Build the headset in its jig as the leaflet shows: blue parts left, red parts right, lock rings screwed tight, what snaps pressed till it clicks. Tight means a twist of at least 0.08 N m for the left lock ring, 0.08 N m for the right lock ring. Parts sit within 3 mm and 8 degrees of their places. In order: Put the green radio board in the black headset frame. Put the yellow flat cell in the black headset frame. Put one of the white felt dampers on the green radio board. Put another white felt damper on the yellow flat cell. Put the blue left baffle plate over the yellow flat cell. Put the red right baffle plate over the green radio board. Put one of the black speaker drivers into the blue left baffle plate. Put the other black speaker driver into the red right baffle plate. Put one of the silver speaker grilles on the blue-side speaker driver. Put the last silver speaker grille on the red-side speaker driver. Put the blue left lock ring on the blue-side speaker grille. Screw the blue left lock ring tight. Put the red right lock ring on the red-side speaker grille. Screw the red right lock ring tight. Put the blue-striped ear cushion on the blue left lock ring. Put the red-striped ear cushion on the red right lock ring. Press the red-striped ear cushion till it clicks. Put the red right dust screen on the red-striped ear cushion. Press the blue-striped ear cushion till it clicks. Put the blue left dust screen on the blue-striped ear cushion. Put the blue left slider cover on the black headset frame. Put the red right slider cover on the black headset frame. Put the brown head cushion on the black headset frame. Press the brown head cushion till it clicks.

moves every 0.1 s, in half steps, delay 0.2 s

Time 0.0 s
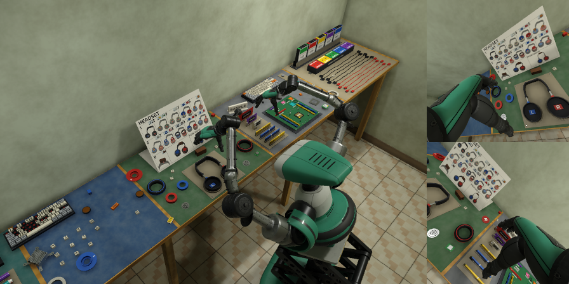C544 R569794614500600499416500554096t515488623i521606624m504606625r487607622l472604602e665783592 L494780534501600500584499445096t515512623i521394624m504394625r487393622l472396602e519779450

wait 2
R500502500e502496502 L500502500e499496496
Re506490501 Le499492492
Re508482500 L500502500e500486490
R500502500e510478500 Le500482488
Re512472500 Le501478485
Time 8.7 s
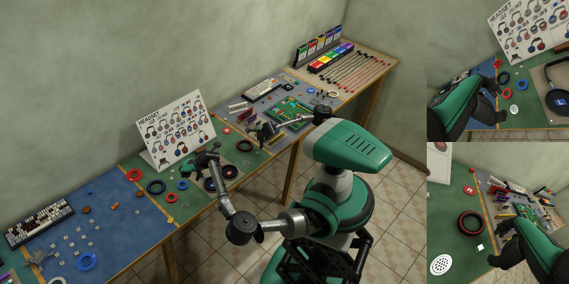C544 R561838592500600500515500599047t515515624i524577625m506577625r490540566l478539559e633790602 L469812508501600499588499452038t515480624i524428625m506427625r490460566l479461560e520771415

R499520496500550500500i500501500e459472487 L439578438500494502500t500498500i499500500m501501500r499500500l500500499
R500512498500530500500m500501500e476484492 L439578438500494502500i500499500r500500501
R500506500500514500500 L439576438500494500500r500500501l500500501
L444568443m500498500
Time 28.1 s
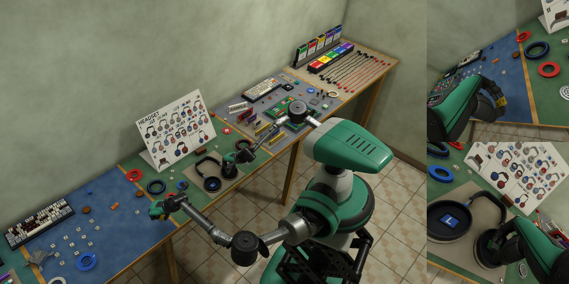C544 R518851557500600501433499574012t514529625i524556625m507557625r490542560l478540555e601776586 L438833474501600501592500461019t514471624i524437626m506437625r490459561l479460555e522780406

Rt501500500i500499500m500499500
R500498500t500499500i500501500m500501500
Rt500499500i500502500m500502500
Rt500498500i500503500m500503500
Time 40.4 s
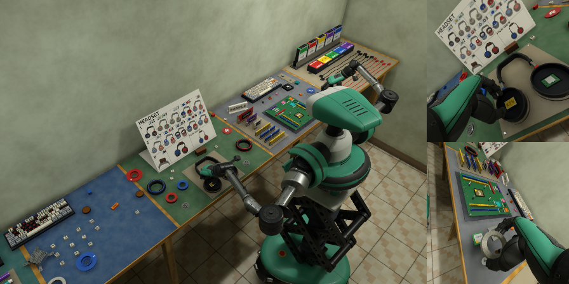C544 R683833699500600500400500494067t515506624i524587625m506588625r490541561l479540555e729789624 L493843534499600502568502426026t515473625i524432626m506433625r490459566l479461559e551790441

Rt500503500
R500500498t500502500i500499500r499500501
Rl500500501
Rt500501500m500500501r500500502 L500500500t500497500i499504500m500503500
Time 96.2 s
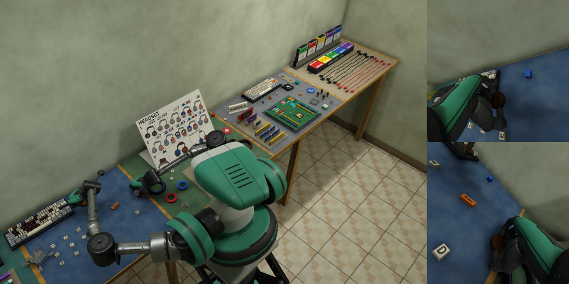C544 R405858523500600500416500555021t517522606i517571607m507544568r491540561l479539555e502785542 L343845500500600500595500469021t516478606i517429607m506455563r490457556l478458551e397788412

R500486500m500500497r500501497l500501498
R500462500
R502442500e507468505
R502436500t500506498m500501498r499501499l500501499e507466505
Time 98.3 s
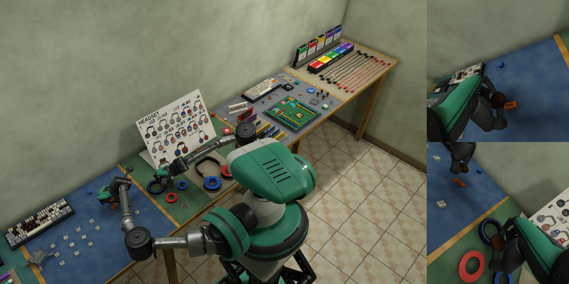C544 R442845529500600499416500555021t517522606i517571607m507545562r490542556l478542551e541778549 L381844506500600500595500469021t516478606i517429607m506455563r490457556l478458551e434789418

B478466501
B483474501
B489483500
hold
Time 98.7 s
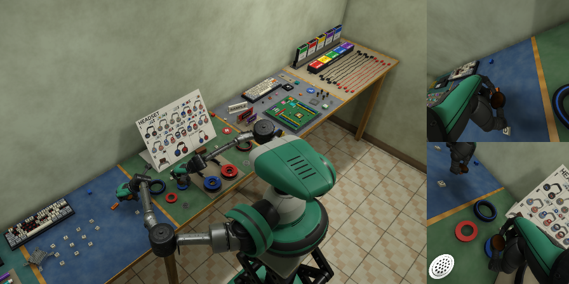C544 R460844532499600499416500554021t517522606i517571607m507545562r490542556l478542551e558778552 L398844508500600500595500469021t516478606i517429607m506455563r490457556l478458551e452789420

hold
hold
hold
hold
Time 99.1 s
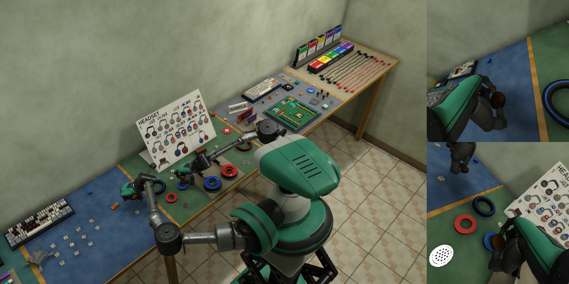C544 R461845532500600499416500554021t517522606i517571607m507545562r490542556l478542551e560778552 L399845509500600500595500469021t516478606i517429607m506455563r490457556l478458551e454789421

hold
hold
hold
hold
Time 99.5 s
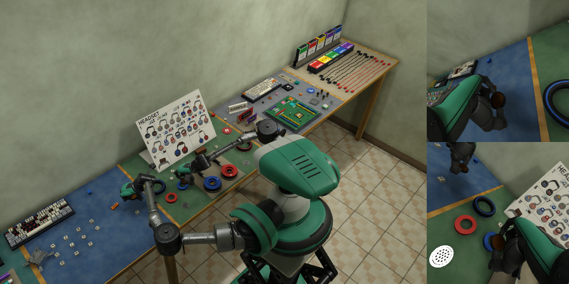C544 R461844532500600499416500554021t517522606i517571607m507545562r490542556l478542551e560778552 L400844509500600500595500469021t516478606i517429607m506455563r490457556l478458551e454789421

Lt501493499
hold
R509498502 L509498502500502500500
R520498510 L522496506500504500500
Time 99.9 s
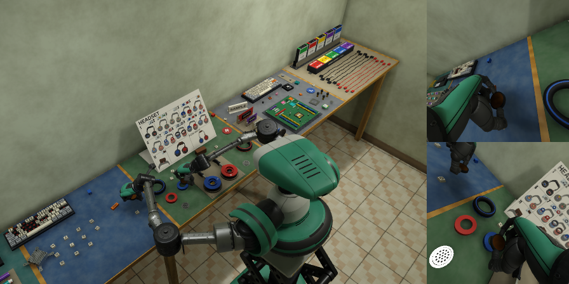C544 R461844532500600499416500554021t517522606i517571607m507545562r490542556l478542551e560778552 L400845509500600500595500469021t517478607i517429607m506455563r490457556l478458551e454789421

R543494520 L541496513500510500500
R570492536 L569494521500518500500
R592490546e585478553 L591494528500522500500
R603490550 L601494530500524500500
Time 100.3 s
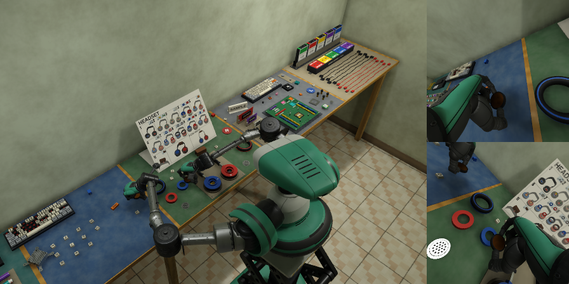C544 R469844536500600500416500554021t517522606i517571607m507545562r490542556l478542551e567776558 L408844511500600500593500462021t517478607i517429607m506455563r490457556l478458551e454789419

R605488551 L604494531500526500500
R605490551 L604496531500526500500e499496506
R605490551e613492529 L604498531500526500500e498494513
R607490551e618492520 L606496531500526500500e499496516
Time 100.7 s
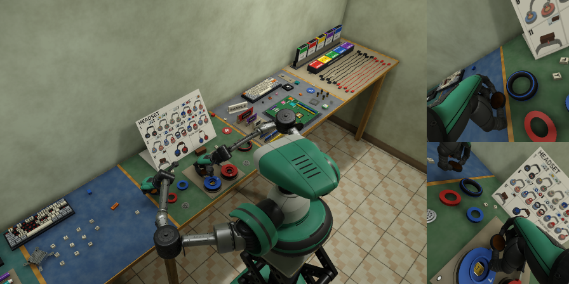C544 R490842547499600500416500555021t517522606i517571607m507545562r490542556l478542551e589774568 L429843518500600500584501446021t517479607i517429607m506455563r490457556l478458551e454789419

R608490553e622498511 L606496531500526498500e500500520
R608490553e624506501 L604496531500526498500e499500527
R608492553e627512492 L604498531500526500500e500502533
R605490551e627518482 L604498531500526500500e501502538
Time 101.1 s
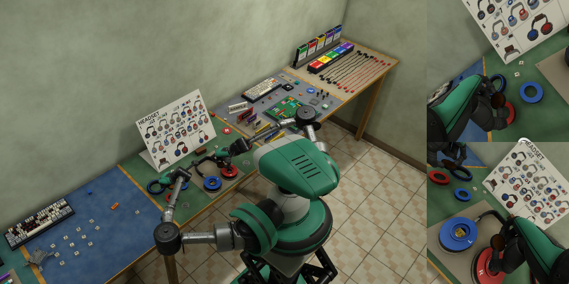C544 R512840558499600500416500555021t517522606i517571607m507545562r490542556l478542551e614773570 L450842524500600500573500432021t517479607i517429607m506455563r490457556l478458551e454788423

R603488550e622522469 L604496533500526500500e502500544
R601492548e615526460 L604496531500526500500e503500548
R585494541 L602496532500526500500
R561494529 L597496528500524498500
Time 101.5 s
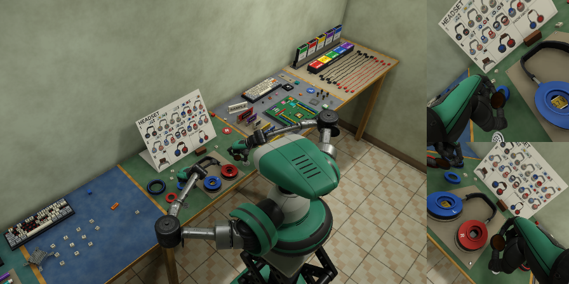C544 R534838568499600500416499554021t517522606i517571607m507545562r490542556l478542551e640778564 L472842531499600500559501419021t517478607i517429607m506455563r490457556l478458551e454788431

R536496518 L584496525500520498500
R516498509500500498500 L560498517500516500500
L535498512500510500500
Lt502492497i501507498
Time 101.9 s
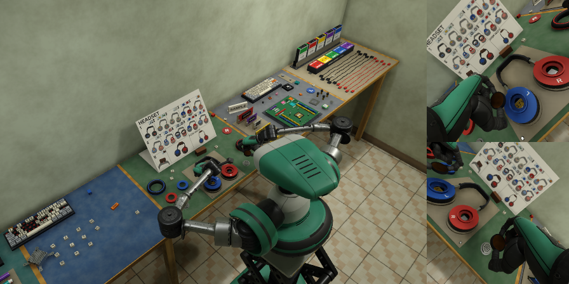C544 R543837572499600500416500554021t517522606i517571607m507545562r490542556l478542551e649781559 L489841536499600500547500412021t517478607i517429607m506455563r490457556l478458551e456789441

hold
L500500500
hold
L504504499502500500500t500493498
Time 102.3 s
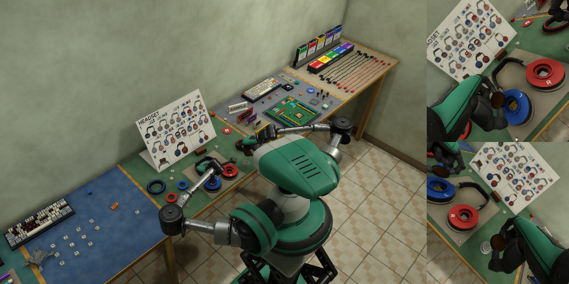C544 R543837572500600499416500554021t517522606i517571607m507545562r490542556l478542551e649781559 L491841537500600500545500411021t518478606i517429607m506455563r490457556l478458551e456789442

L508510499
L515520495e503504507
L520530496e504506509
L518532497
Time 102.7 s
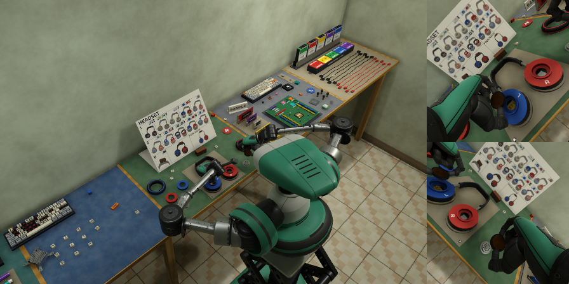C544 R543837573500600499416500554021t517522606i517571607m507545562r490542556l478542551e649781559 L492843537500600501545501411021t518478606i517429607m506455563r490457556l478458551e456790443

L510528498
L504520497
hold
L500502500
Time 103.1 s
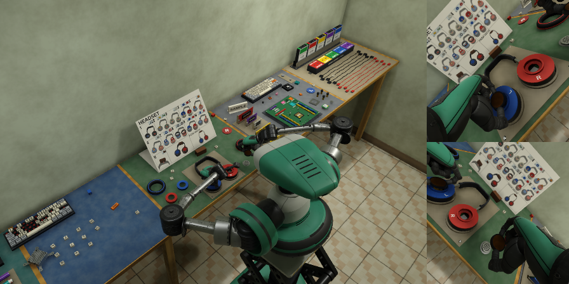C544 R543837573500600499416500554021t517522606i517571607m507545562r490542556l478542551e649781559 L495849536500600501545501411021t518478606i517429607m506455563r490457556l478458551e457792444

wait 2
L500498500t500496499i501504499
L500496500t500499500i500501500
Rt501506498i500494499r500501500 Lt500501500i500499500
Lt500502500i500499500
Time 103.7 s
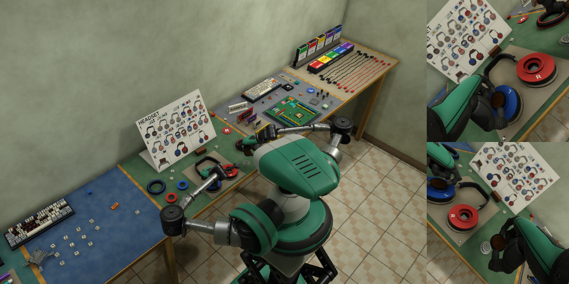C544 R543837573500600499416500554021t517522606i517571607m507545562r490542556l478542551e649781559 L495849536500600501545501411021t518478606i517428608m506455563r490457556l478458551e457792444

Lt500503500i500499500
L500496498t498503500i500498499
L495486497t499504500i500497499
L493476495t499502500i499497500m500501503r500501502l500501502
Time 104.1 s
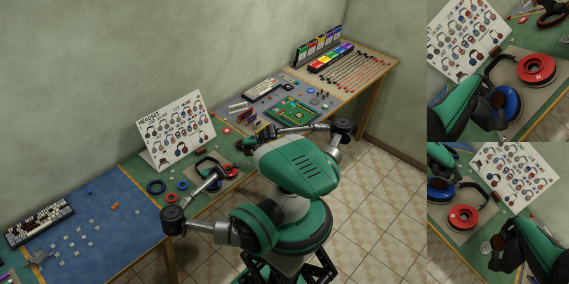C544 R543837573500600499416500554021t517522606i517572608m507545562r490543556l478542551e649781559 L495849536500600501545501411025t518481606i517426608m506455563r490457556l478458551e456792444

L489472494m500501507r500501504l500501503
L486476492m500502507r500503505l501502506
L489484496m500500506r500501506l500501504
Lm500500505l500500503
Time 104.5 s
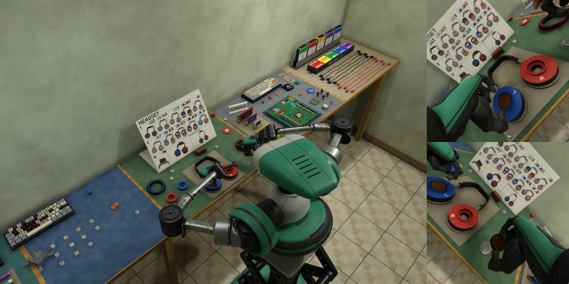C544 R543837573500600499416500554021t517522606i517572608m507545562r490543556l478542551e649781559 L493844535500600501545501411028t517483607i516423608m506457569r490459560l478460554e456790441

Lt499500500r500499503l500500502
Lr500500502
Lr500500502
Ll501500501
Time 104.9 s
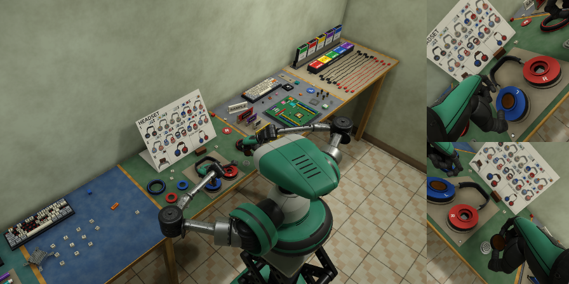C544 R543837573500600499416500554021t517522606i517572608m507545562r490543556l478542551e649781559 L492843535500600501545501411028t516483607i516423608m506457574r490460565l478460558e456790441

Lr500500501
L502500498
Ll500501501
hold
L500500500
hold
R493500497 L493502495t500501500
R480502492 L483504483
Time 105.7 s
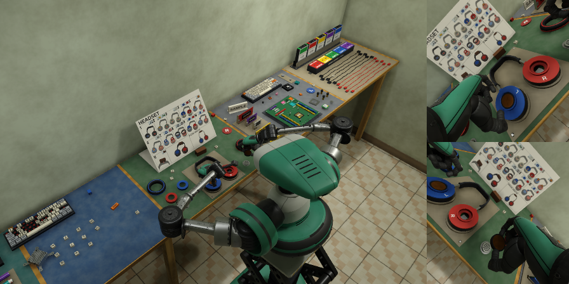C544 R543837573500600499416500554021t517522606i517572608m507545562r490543556l478542551e649781559 L492843535500600501545501411028t516483607i516423608m506457574r490460566l479461560e456790441

R457506480 L463504464
R433508468502500502500 L441506444e489494419
R419512460504500501500 L423506429e493490398
R413512460504500501500t500506499i501493497 L416504422e501494386
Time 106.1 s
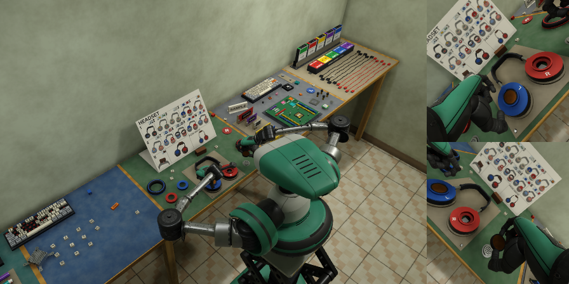C544 R537838570500600499416500554021t517522606i517572608m507545562r490543556l478542551e640778564 L487844530500600501545501411028t516484607i516423608m506457574r490460566l479461560e454790431

R424510466 L416506422500498500500e509494388
R446508474502500502500 L418516424
R471504485 L429522436
R489500494500500502500 L446526449
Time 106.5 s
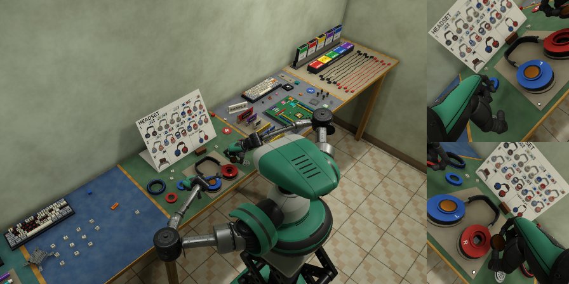C544 R521841562500600501416499554021t517522606i517571607m507545562r490543556l478542551e622775569 L470846514500600501546501411028t516484607i516423608m506457574r490460566l479461560e455789408

L465520468
L485510485
hold
L500500502
